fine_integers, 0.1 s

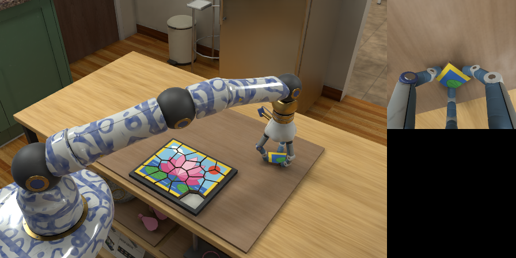R 605 -355 26, 1 0 -100, 62 -78 1, 47, tips 0 -31 147, 28 16 147, -27 16 147. Base. Camera -230 -684 828, 62 48 -62, 60 -80 -2
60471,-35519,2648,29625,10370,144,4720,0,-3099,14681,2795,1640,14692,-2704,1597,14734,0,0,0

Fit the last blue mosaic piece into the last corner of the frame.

60469,-35503,2631,29623,10373,143,3220,0,-2763,14528,2399,1337,14542,-2205,1296,14484,4,1,0
